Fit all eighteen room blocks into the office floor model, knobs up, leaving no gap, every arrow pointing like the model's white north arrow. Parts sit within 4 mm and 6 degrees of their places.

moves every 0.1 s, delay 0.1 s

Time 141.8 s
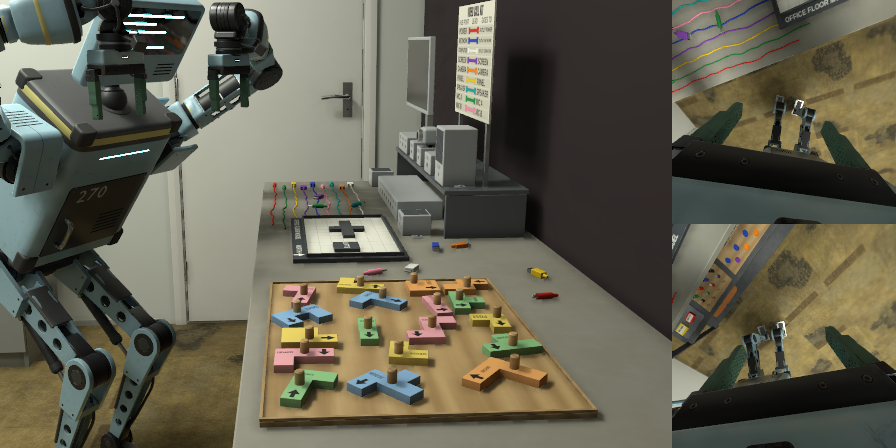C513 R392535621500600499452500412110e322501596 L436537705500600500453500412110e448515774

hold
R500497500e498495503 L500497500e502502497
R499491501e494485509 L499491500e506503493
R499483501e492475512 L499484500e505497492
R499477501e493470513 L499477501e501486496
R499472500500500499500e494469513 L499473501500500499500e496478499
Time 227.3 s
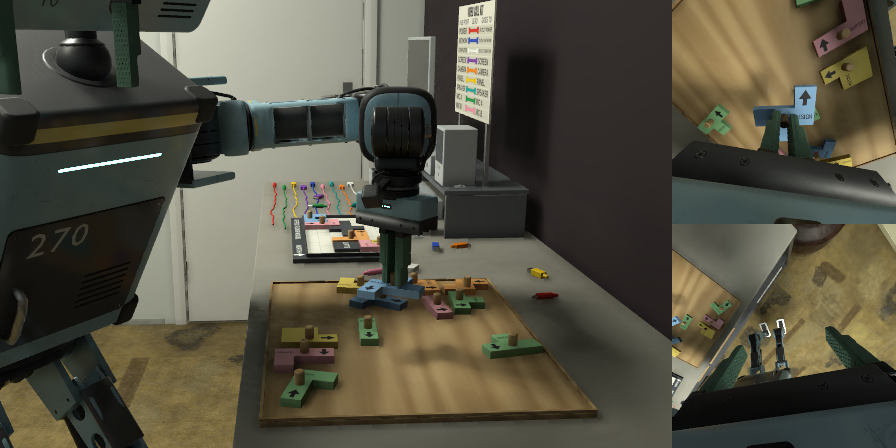C513 R445509410500600499444500417110e369467402 L524582505501600500421501561011e521530579

L507500563501478500500
L507500563500478500500
L506500563500478500500
L506500563501478500500
L506500563501478500500
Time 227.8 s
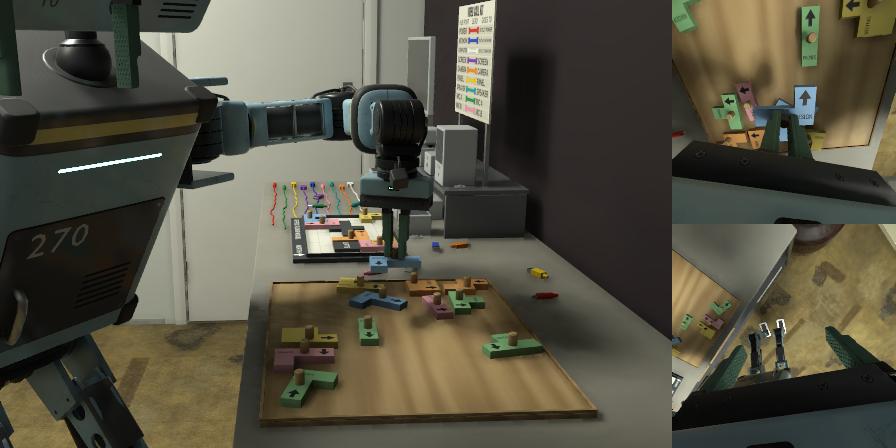C513 R445509410500600500444500417110e369467402 L526582540500600499403500523011e505533610

L504500562500478500500
L502500563500478500500e453506537
L500499563501478500500e453508531
L498499563501478500500e454508526
L498499563500478500500e454507521
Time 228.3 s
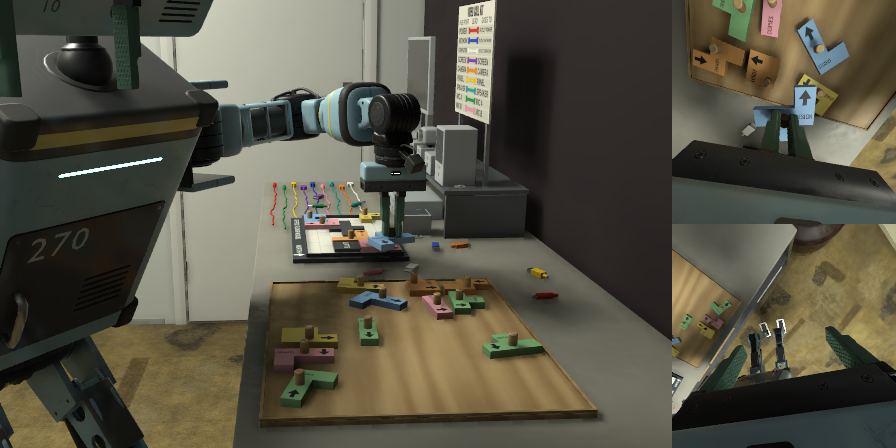C513 R446509410500600500444500417110e369468402 L527582574500600500402500481011e480535631

L498500563500478500500
L497501563501478500500
L498500562501479500500e466504509
L498500563501479500500e471504506
L498500563500478500500e475503504
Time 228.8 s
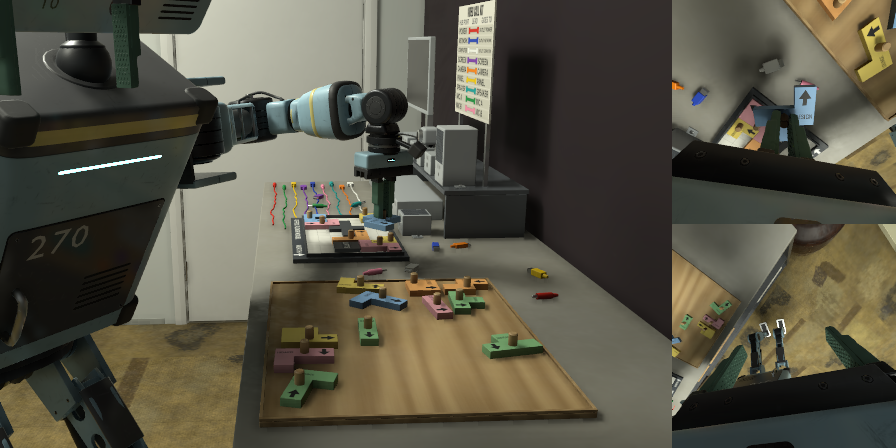C513 R445509410500600499444500417110e369467403 L525582608500600500417500444011e457538639

L498499563500478500500e479501503
L498499563501478500500e484499502
L498499563501478500500e491499501
L498501563501478500500
L498502563501478500500
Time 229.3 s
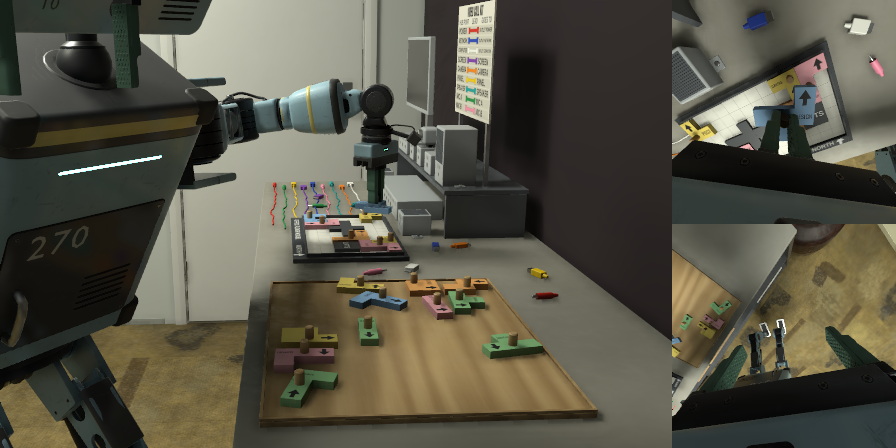C513 R445509410500600500444499417110e369467403 L522582642500600499447499415011e447538640

L499503561501479500500
L499511555501481499500
L500519544501484499500e511505499
L500521529501490500500
L501519515501496500500
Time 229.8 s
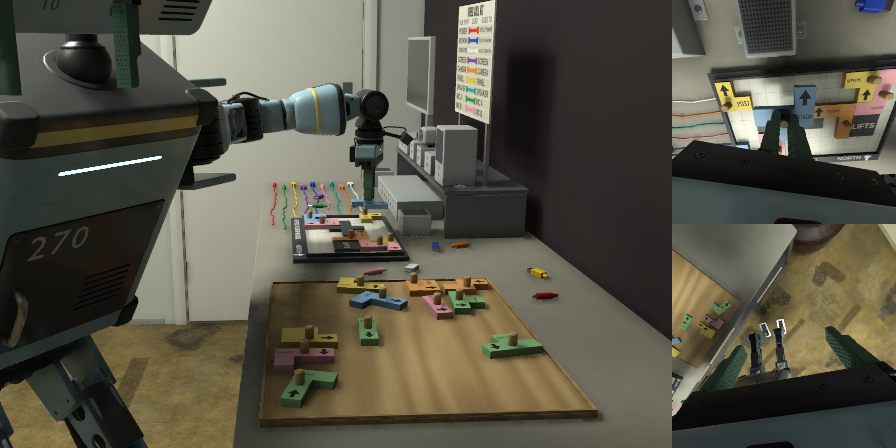C513 R445509410500600499444500417110e369467403 L520588671500600499480499402011e450538640

L502511505
L501503501
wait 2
L501500499
hold
L501500499
L501500499
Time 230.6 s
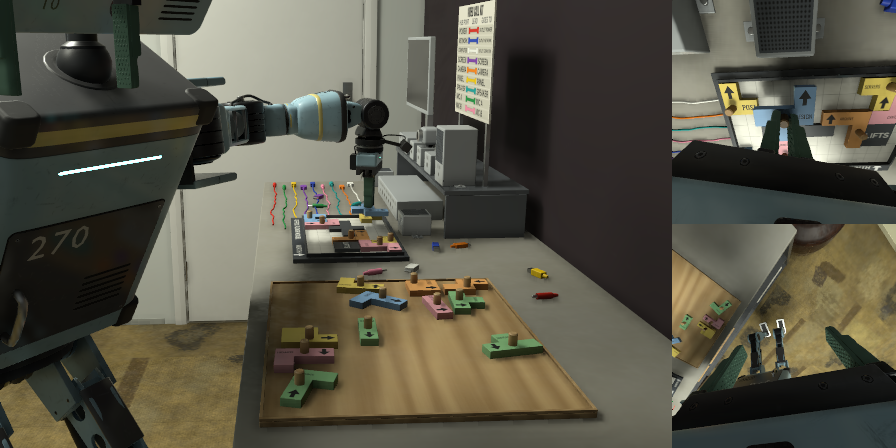C513 R445509410500600499444499417110e369467403 L521592673500600500481500402011e451539640

hold
L501500500
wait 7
L499500501
hold
hold
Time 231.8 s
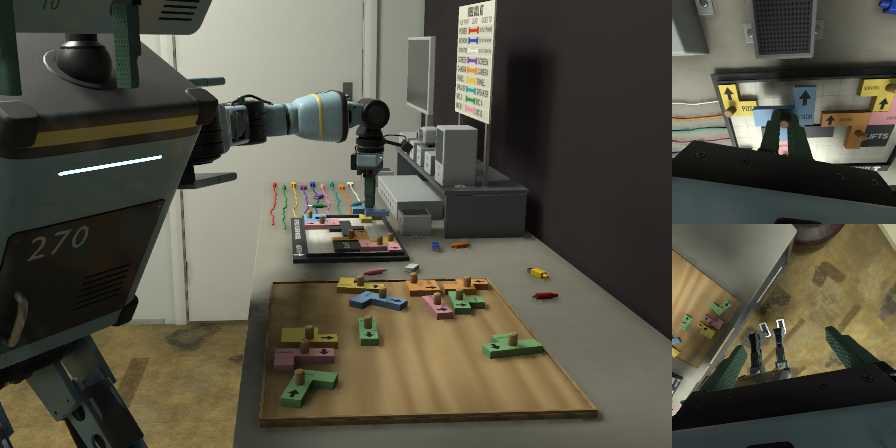C513 R445509410500600499444499417110e369467403 L521592673500600500481500402011e452539640

hold
L499505502
L499510503
L500511503
L500510501
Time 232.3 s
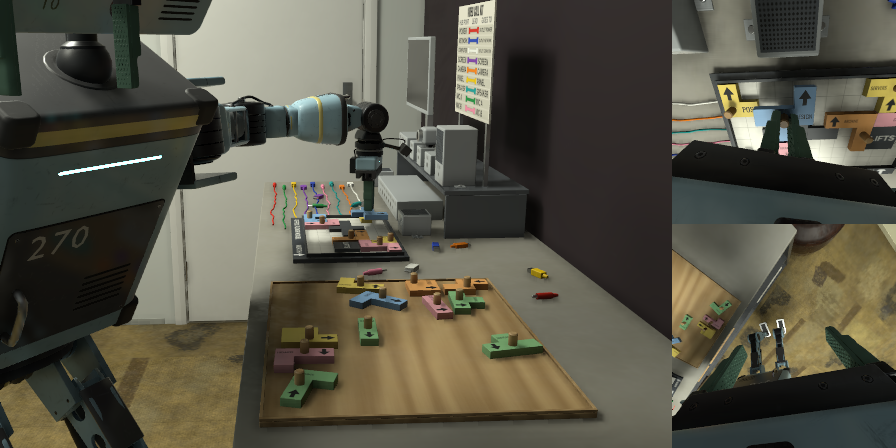C513 R445509410500600499444499417110e369467403 L520595674500600500481500402011e452540640

L500507500501500499500
L500504500
hold
L500500500
hold
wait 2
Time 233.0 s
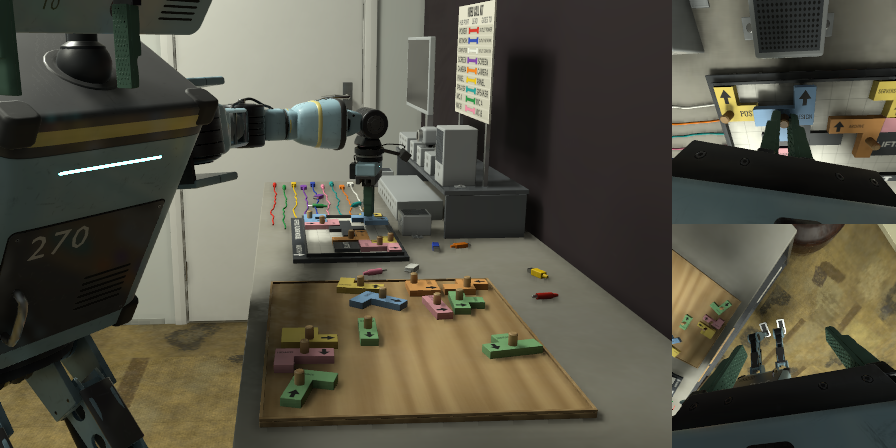C513 R445509410500600499444499417110e369467403 L521598674501600501481501402011e451541640

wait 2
L500500499499500501500
L500501499
L501503499
L501506500
L500507500
L500506500
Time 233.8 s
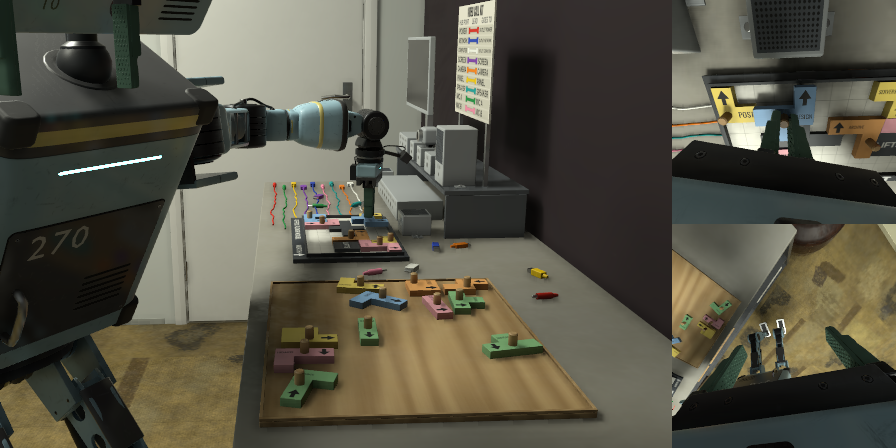C513 R445509410500600499444499417110e369467403 L521599674500600500481500402011e452541640

L500505500
L500504500
hold
hold
hold
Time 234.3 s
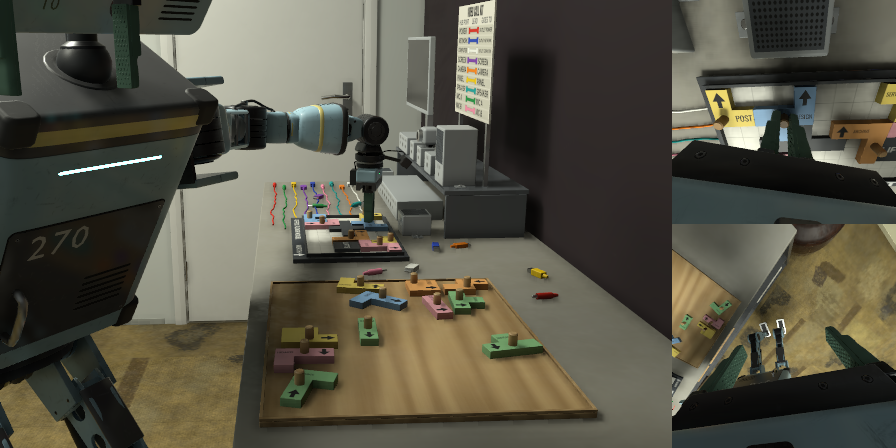C513 R445509410500600499444499417110e369467403 L521602674500600500481500402011e452542640

L500500500500500500510
L500500500500500500507
hold
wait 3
L500490499
L501479497500500500511
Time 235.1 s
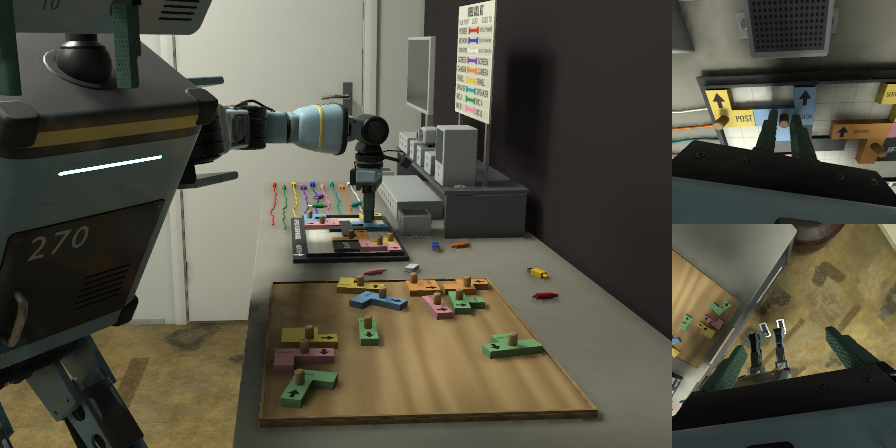C513 R445509410500600499444499417110e369467403 L521602674500600500481500402018e452542640

L503471486e497496501
L506467472500502500500
L510468458500506500500
L512473448500510500500
L514484441500513500500
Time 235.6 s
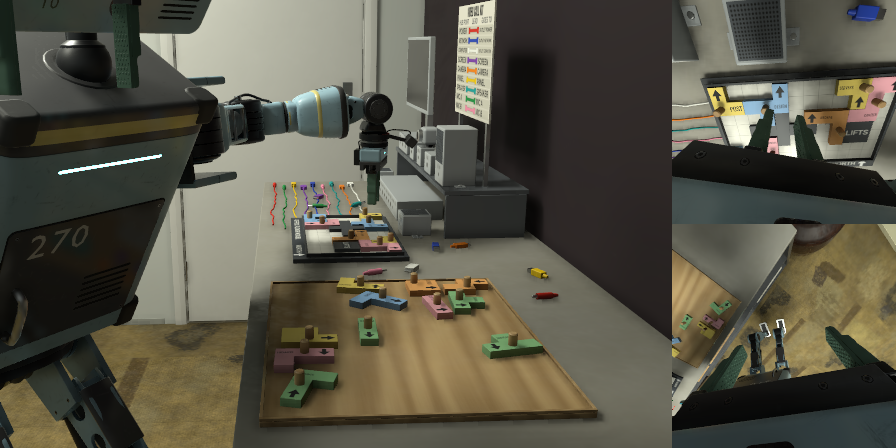C513 R445509410500600499444499417110e369467403 L524587663500600500477500403029e450539640

L514494439499514501500
L515499437499514501500e516503497
L515501437499514500500
L514500438499514500500
L514500438499515500500
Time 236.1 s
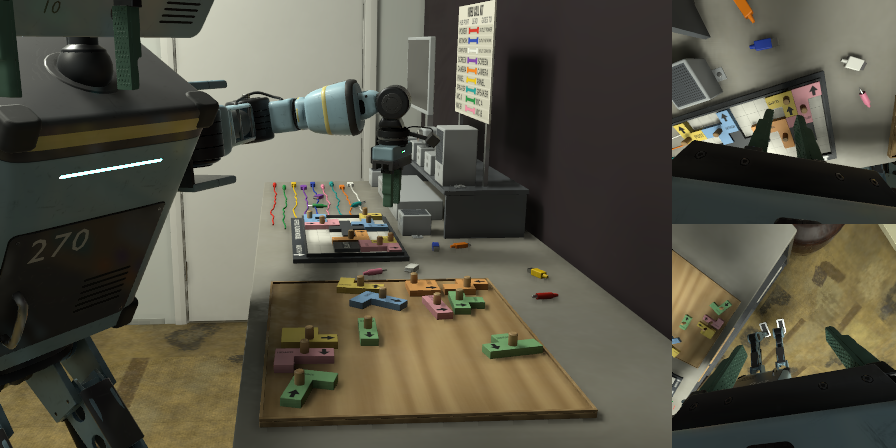C513 R446509410500600500444499417110e370468403 L532582630500600501454501411029e456538639

L514501438500515500500
L515501438500514500500
L515500438499514500500
L514500437499514501500
L514500438500514500500
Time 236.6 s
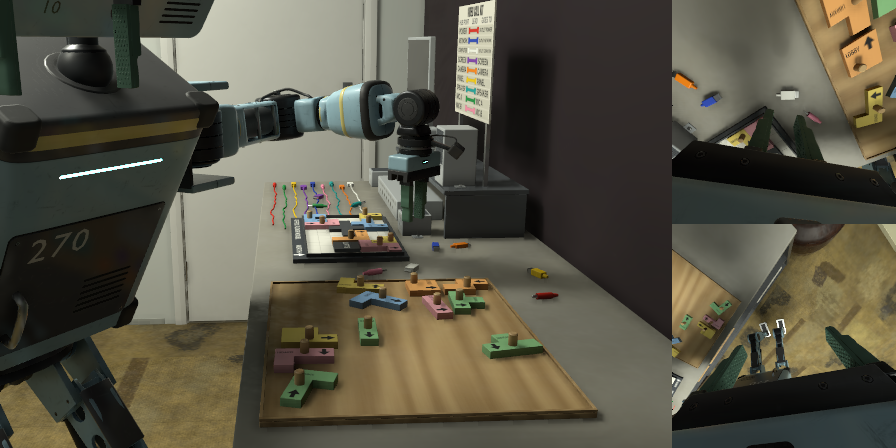C513 R446509410500600499444499417110e370468403 L541582597500600500432500427029e474536634

L515500439500514500500
L515500439499515500500e541495470
L514500438499515500500e541494466
Re499498499 L514501438500514500500e539494462
L514501439500514500500e538495458
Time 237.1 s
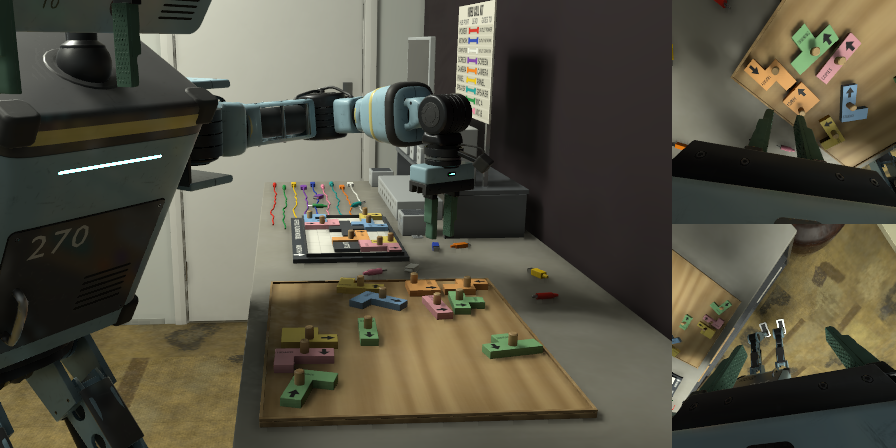C513 R445508410500600499444499417110e369467403 L549582563500600500414500448029e497533619

L515499439499514499500
L514500439499514500500
L514500438500514500500
L514501437500514500500
L514504439500514499500e520496444
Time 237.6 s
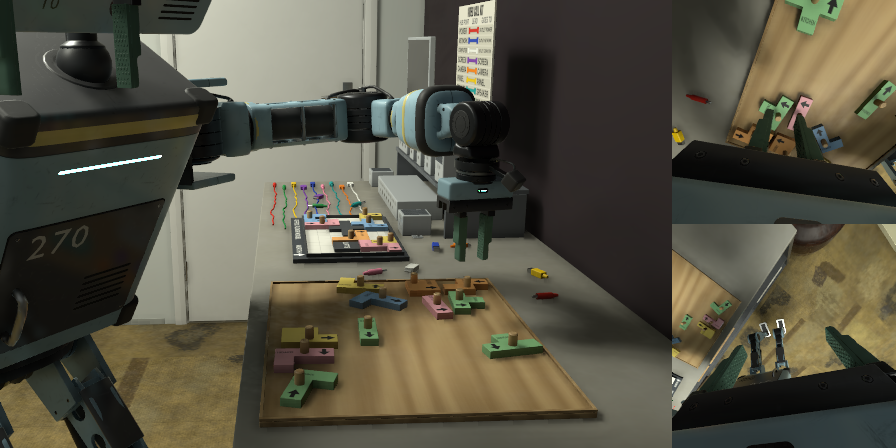C513 R445509410500600499444499417110e369467402 L558582530499600500404499473029e516532594

L514509441499514499500
L513515447499513499500
L510522456500511500500
L507522471500507500500
L505518484499504499500
